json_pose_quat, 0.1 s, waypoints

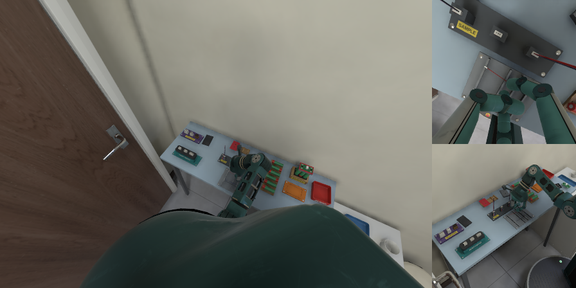R 318 -333 52, 12 -3 -99, -91 -41 -9, 16, tips 0 22 122, 12 7 152, -12 7 152. Base. Head -35 55. Camera 89 -42 824, 47 -33 -82, -57 -82 0
{"arm": {"position": [0.318, -0.333, 0.052], "rotation": [0.017, -0.837, 0.544, -0.058], "gripper": 0.016, "thumb": [0.000, 0.022, 0.122], "index": [0.012, 0.007, 0.152], "middle": [-0.012, 0.007, 0.152]}, "base": [0.000, 0.000, 0.000], "head": [-0.610, 0.960]}

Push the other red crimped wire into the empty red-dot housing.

{"arm": {"position": [0.335, -0.326, 0.036], "rotation": [0.041, -0.810, 0.584, -0.031], "gripper": 0.015, "index": [0.012, 0.006, 0.152], "middle": [-0.012, 0.006, 0.152]}, "head": [-0.598, 0.960]}
